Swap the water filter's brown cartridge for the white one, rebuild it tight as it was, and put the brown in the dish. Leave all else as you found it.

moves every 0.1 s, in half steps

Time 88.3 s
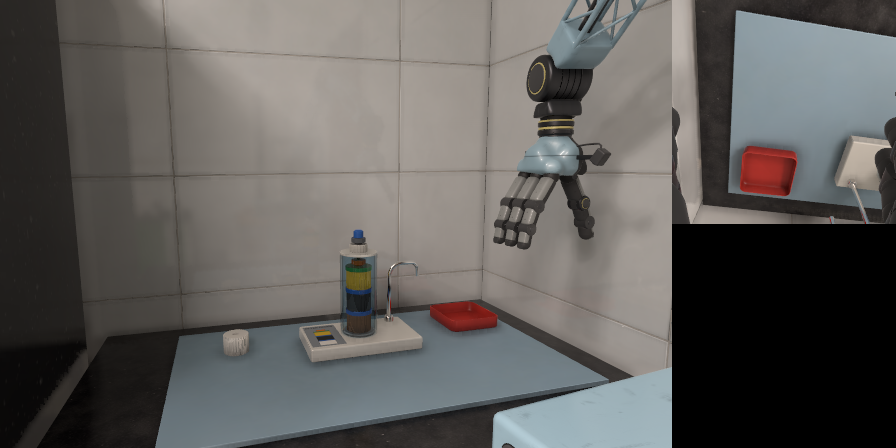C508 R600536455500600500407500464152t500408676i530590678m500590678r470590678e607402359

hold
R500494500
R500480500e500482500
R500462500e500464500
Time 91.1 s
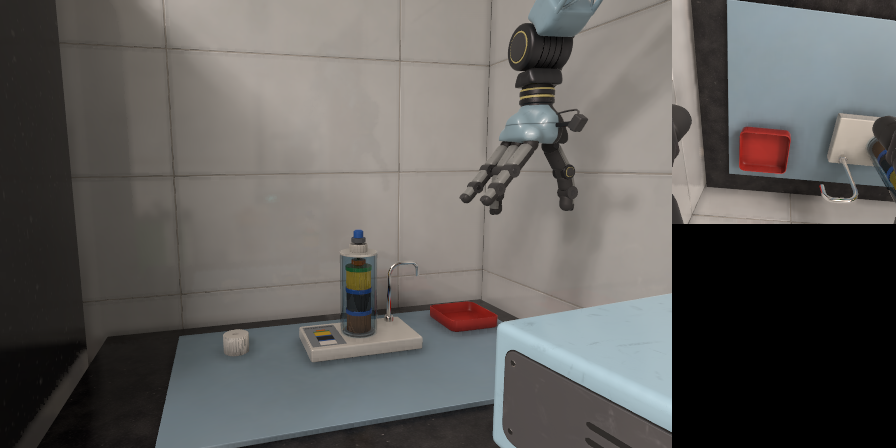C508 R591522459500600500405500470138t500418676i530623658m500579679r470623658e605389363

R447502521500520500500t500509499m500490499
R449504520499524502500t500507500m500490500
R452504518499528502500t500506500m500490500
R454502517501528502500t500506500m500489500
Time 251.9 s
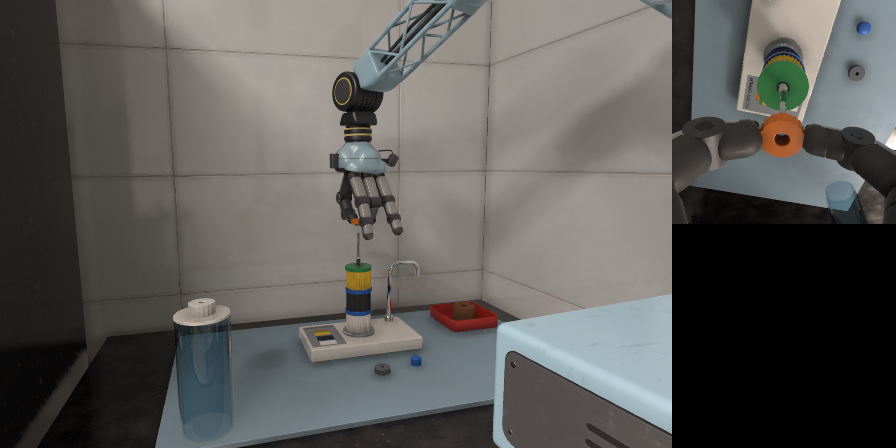C508 R512537490500600500543500410026t500473657i530608670m500522660r470595677e575421405

R501544498
R501558498
R500570500
R500564500
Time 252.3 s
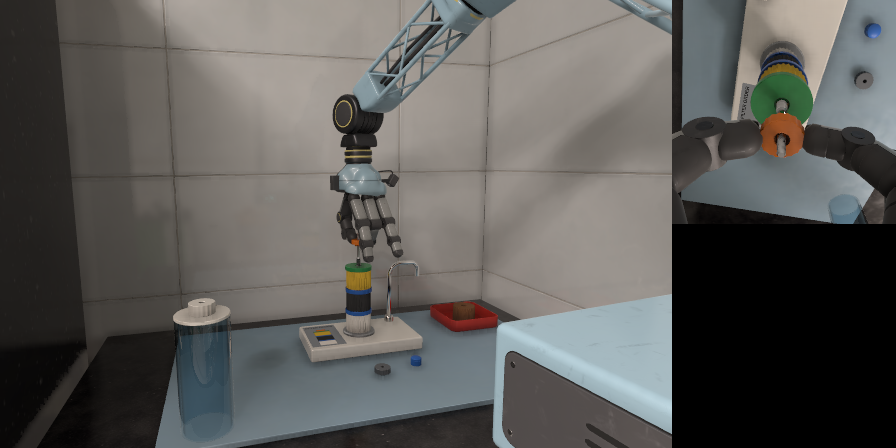C508 R512547490500600500543500410026t500473657i530608670m500522660r470595677e574425408

R500548500
R500530500
R500524500
R500520500
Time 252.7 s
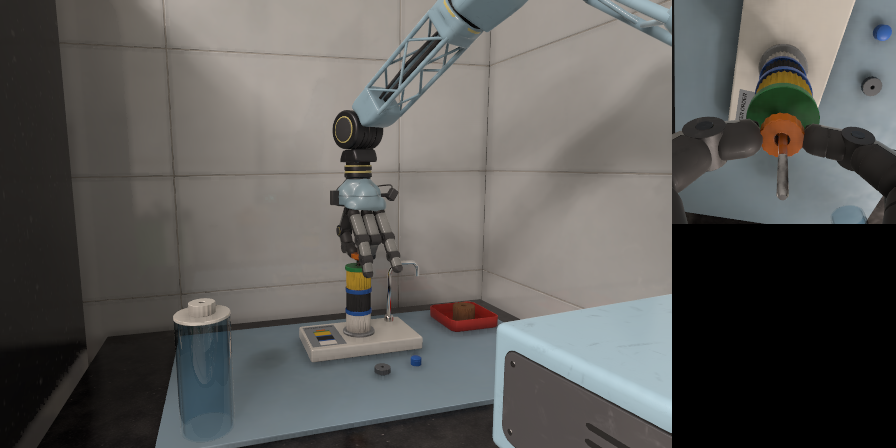C508 R512555490500600500543500410026t500473657i530608670m500522660r470595677e573428410

R501516498
R502510499
hold
hold
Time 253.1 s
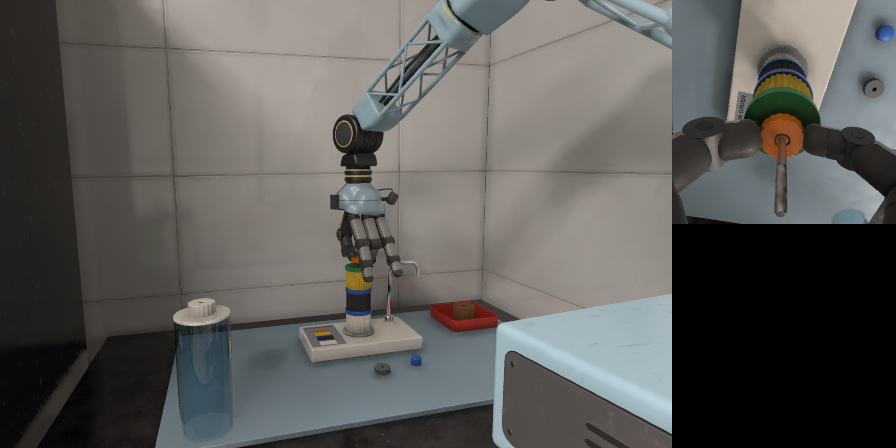C508 R512557490500600500543500410026t500473657i530608670m500522660r470595677e573429411

R500500500500510500500t500506498m500491496r500501499
R500500500500526500500t500509497i500501499m500486494
R500500500500556500500
R500500500500582500500t500509496i500500499
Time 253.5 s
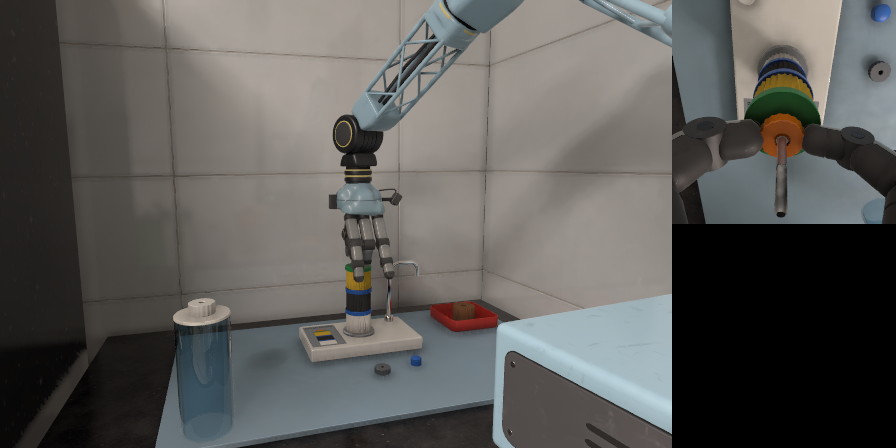C508 R511557490500600500518500402025t500474657i530606672m500522660r470595676e571429410

R502500501500598500500r500499500
R502500501500602500500i500503498e454486479
R502500501500602500500
R502500501501602498500
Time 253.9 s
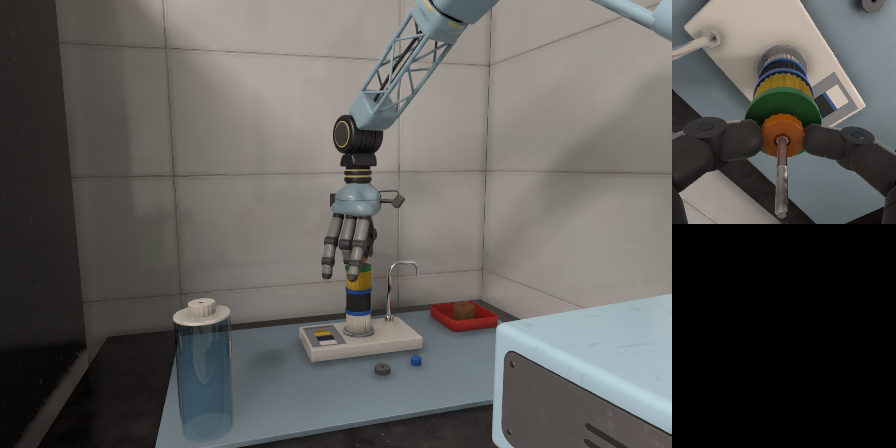C508 R511557490500600500450500413025t500474657i530604673m500522660r470594676e563426406

R502500501501602498500t500508497m500487494
R502500501500602500500
R502500499500604500500
R502502499500606500500t500507498m500487495
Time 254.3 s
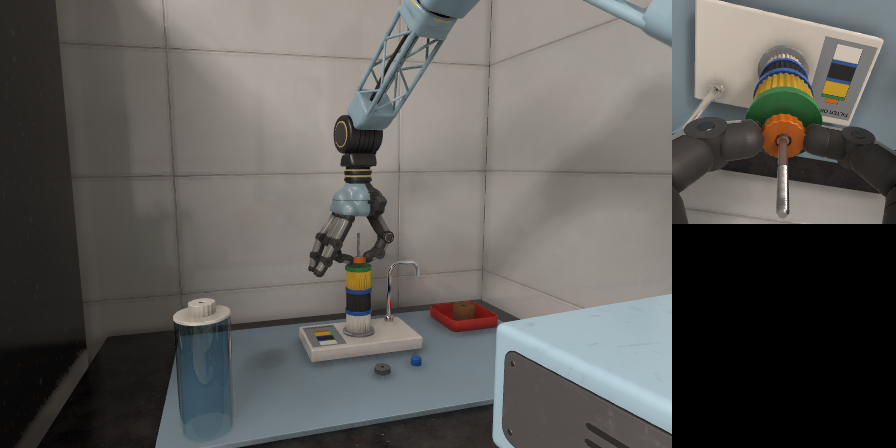C508 R511557490500600500405500468025t500474657i530604673m500522660r470594676e555425403

R502502499500606500500
R502502499500606500500m500488495
R502502499500606500500
R502502499498606499500t500506498
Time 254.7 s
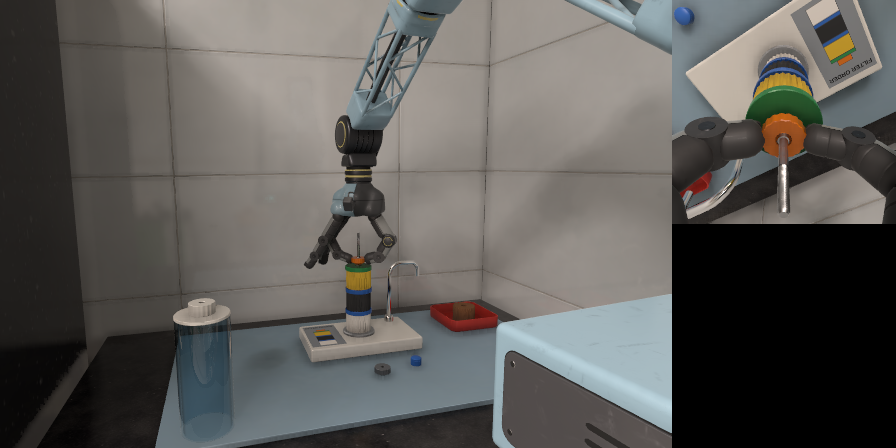C508 R512557490500600500409500541025t500474657i530604673m500523660r470594676e547425400

R502502499500606500500t500505498m500488495
R502502499500604500500
R502502499501602498500m500489495e453508481
R501502498498600499500
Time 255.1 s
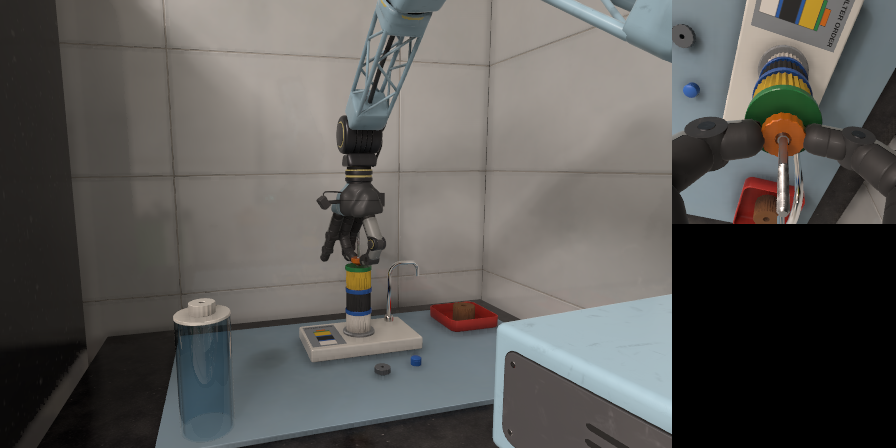C508 R512557490500600500458500591025t500474657i530604673m500522660r470594676e539425396

R501502498498600499500
R501502498500576500500
R501502498500538500500m500488495
hold
